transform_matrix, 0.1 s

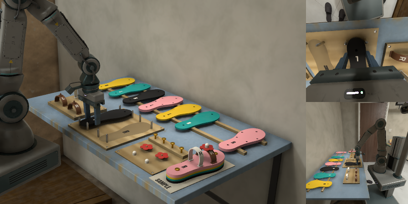R 327 -140 35, 5 -1 -100, 18 98 0, 54. Base. Camera -775 -1236 719, 75 55 -37, 60 -80 3
matrix: -0.982 0.184 0.046 0.327 0.184 0.983 -0.007 -0.140 -0.046 0.001 -0.999 0.035; gripper: 0.054
base: 0.000 0.000 0.000

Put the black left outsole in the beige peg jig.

matrix: -0.982 0.184 0.049 0.327 0.184 0.983 -0.008 -0.140 -0.050 0.001 -0.999 0.025; gripper: 0.049
